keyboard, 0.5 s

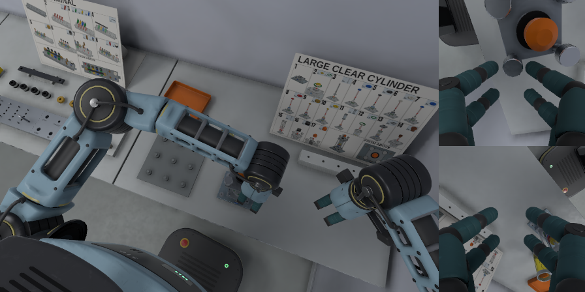R 234 605 95, 0 100 0, -91 0 -42, 30, tips 18 -23 131, 19 23 131, -19 23 131, -19 -23 131. L 63 668 143, 0 100 0, 55 0 84, 29, tips 19 22 131, 19 -23 131, -19 -23 131, -19 23 131. Base. Camera 886, -4 93 38, 100 5 0

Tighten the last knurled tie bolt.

L> w1 x18 thumb 0 -11 0 index 0 11 0 middle 0 11 0 ring 0 -11 0
